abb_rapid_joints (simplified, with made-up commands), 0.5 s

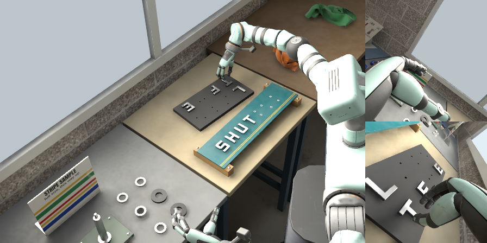R joints 65 80 -69 41 -65 91 64, 519 -559 57, 0 0 -100, 57 82 0, 21, tips 12 22 105, 18 55 105, 3 56 105. L joints -7 78 46 120 128 -46 77, 434 329 371, 28 -95 -16, -96 -28 -3, 81, tips 13 10 103, 18 -89 104, 3 -89 105. Torso joints 208. Base. Camera 265 885 1292, 22 -66 -72, -97 -24 -7
T_ROB_R: MoveAbsJ [65.0,80.3,-69.1,41.1,-65.2,90.6,63.6], v10, fine, tool0;
T_ROB_R: g_MoveTo 20.7;
T_ROB_R: Set_thumb [12.4,22.5,104.9];
T_ROB_R: Set_index [18.1,55.4,105.0];
T_ROB_R: Set_middle [3.1,56.1,105.1];
T_ROB_L: MoveAbsJ [-6.7,77.5,46.0,120.1,127.8,-46.0,76.7], v10, fine, tool0;
T_ROB_L: g_MoveTo 80.6;
T_ROB_L: Set_thumb [12.7,10.3,103.3];
T_ROB_L: Set_index [17.8,-89.0,104.3];
T_ROB_L: Set_middle [3.4,-89.5,105.3];
Set_torso [208.3];
Set_base [0.0,0.0,0.0];

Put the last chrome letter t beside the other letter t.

T_ROB_R: MoveAbsJ [64.5,79.4,-69.0,40.2,-65.0,90.3,63.1], v10, fine, tool0;
T_ROB_R: g_MoveTo 20.6;
T_ROB_R: Set_thumb [12.4,21.9,104.9];
T_ROB_R: Set_index [18.1,55.3,105.0];
T_ROB_R: Set_middle [3.2,56.2,105.0];
T_ROB_L: MoveAbsJ [-6.7,77.5,46.0,120.1,127.8,-45.9,76.7], v10, fine, tool0;
Set_base [0.0,0.1,0.0];
